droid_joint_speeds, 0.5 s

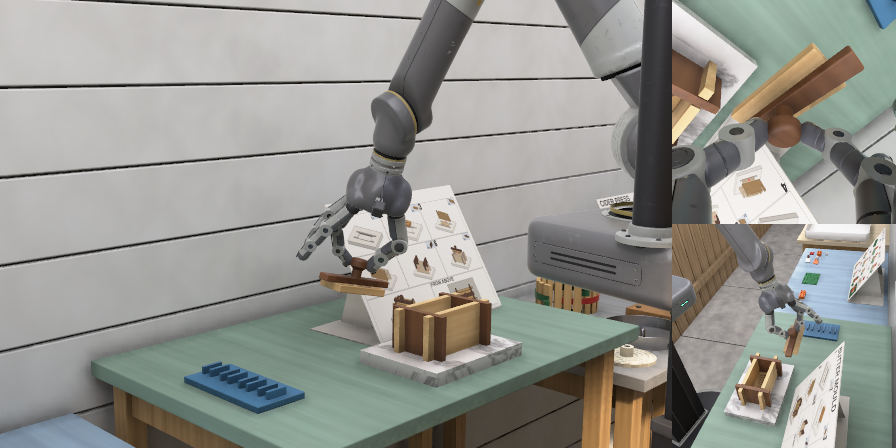R joints -48 23 -24 128 14 15 -45, 524 197 199, 33 6 -94, 58 78 26, 23, tips 0 -24 175, 30 99 175, 0 22 177, -30 94 176. Torso joints 891. Base. Camera -771 1083 533, 83 -53 -17, -54 -84 0

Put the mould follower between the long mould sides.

[-0.54, -0.06, -0.60, 0.25, -1.13, 0.25, 0.75, 0.95, 0.000, 0.000, 0.000, 0.000, 0.000, 0.000, 0.000, 0.000, 0.000, 0.000, 0.000, 0.000, 0.000, 0.000, 0.000, 0.000]
